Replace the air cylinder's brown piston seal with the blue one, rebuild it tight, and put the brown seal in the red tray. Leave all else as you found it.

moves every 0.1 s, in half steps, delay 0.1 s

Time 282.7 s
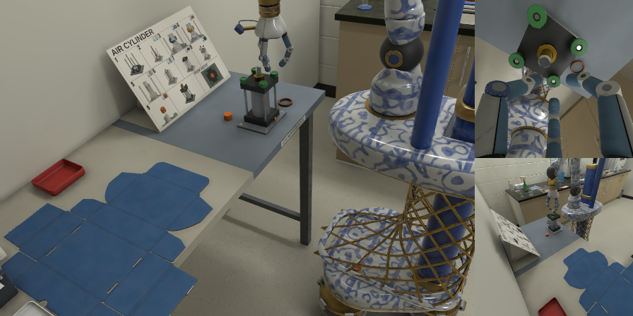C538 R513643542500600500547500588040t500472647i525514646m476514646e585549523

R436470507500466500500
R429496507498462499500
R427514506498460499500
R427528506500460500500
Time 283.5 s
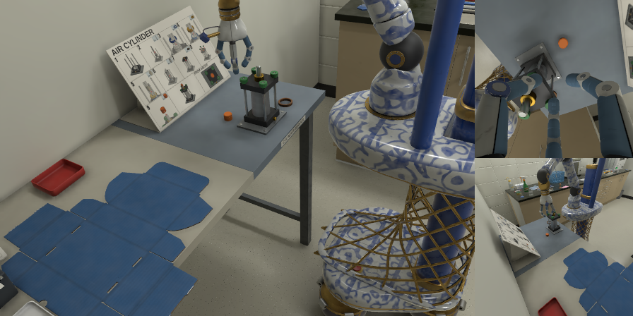C538 R482649545501600500492500600039t500472647i524514646m476514646e559561537

R463602503501480503500
R473606502501486503500
R477606502501488503500e453546525
R487590501501492503500
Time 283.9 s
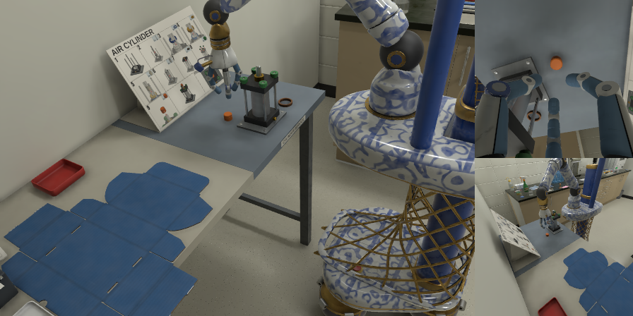C538 R475672546501600500480500598039t500472647i524514646m476514646e547571542

R496566500
R501536498
R502514501500500500500
hold
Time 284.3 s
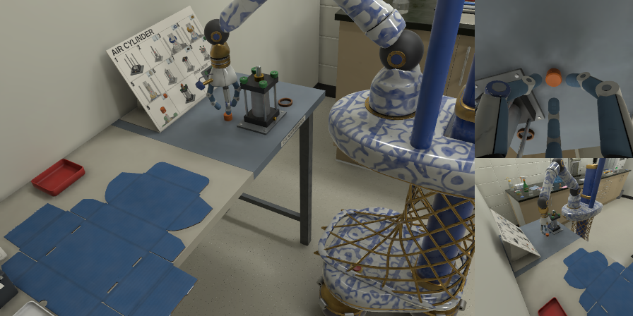C538 R475681546500600500478500598039t500472647i524514646m476514646e543575543

hold
R500514500
R500528500
R498534499
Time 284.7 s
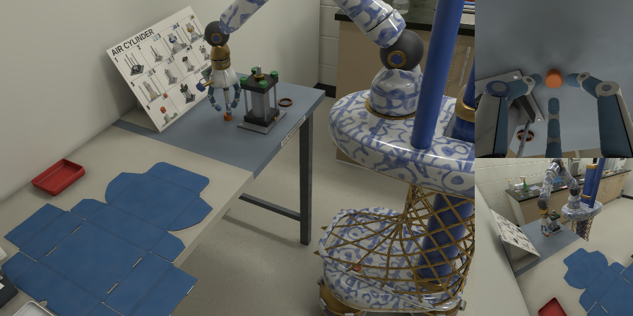C538 R475683546500600500478500598039t500472647i524514646m476514646e543576544

R498530499
R500520500
hold
hold
